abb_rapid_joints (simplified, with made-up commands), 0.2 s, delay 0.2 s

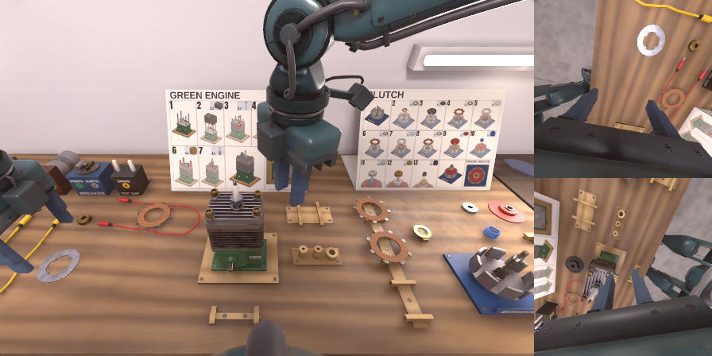R joints 141 14 -123 106 -44 67 126, 377 -34 266, 1 0 -100, -86 -52 -1, 30. L joints 120 83 -112 123 -83 95 -51, 346 361 185, 0 0 -100, 100 -1 0, 84. Torso joints 370. Base. Head 0 40. Camera 114 0 507, 77 0 -64, 0 -100 0
T_ROB_R: MoveAbsJ [141.1,14.2,-123.1,105.9,-43.6,67.1,125.8], v10, fine, tool0;
T_ROB_R: g_MoveTo 29.7;
T_ROB_L: MoveAbsJ [119.9,83.2,-111.8,122.8,-82.9,94.8,-51.3], v10, fine, tool0;
T_ROB_L: g_MoveTo 83.9;
Set_torso [369.8];
Set_base [0.0,0.0,0.0];
Set_head [-0.1,39.9];

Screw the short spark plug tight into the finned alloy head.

T_ROB_R: MoveAbsJ [145.4,26.6,-127.5,121.3,-48.9,64.3,127.3], v400, fine, tool0;
T_ROB_L: MoveAbsJ [119.9,83.2,-111.8,122.7,-82.9,94.8,-51.3], v10, fine, tool0;
Set_base [0.1,0.0,0.0];
Set_head [-0.3,39.9];
